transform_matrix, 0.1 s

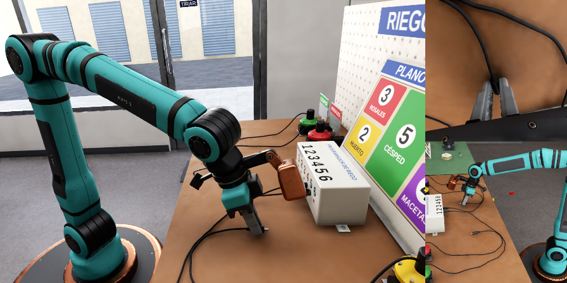R 600 -311 21, 33 -6 -94, 16 99 0, 12. Camera 531 -771 425, -1 92 -40, 100 -2 -8
matrix: -0.928 0.163 0.334 0.600 0.152 0.987 -0.058 -0.311 -0.339 -0.003 -0.941 0.021; gripper: 0.012

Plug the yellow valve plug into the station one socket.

matrix: -0.929 0.158 0.334 0.617 0.148 0.987 -0.057 -0.278 -0.339 -0.004 -0.941 0.045; gripper: 0.000
